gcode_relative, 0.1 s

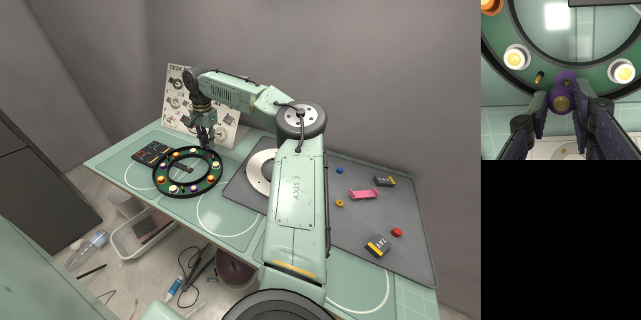R 673 425 76, 0 -1 -100, 5 100 -1, 24. Base. Head 28 43. Camera 229 40 520, 64 35 -68, 47 -88 0

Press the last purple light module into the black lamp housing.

G91 G1 X0.5 Y2.4 Z-1.7 A-0.1 B-0.2 C-0.4 S14.0
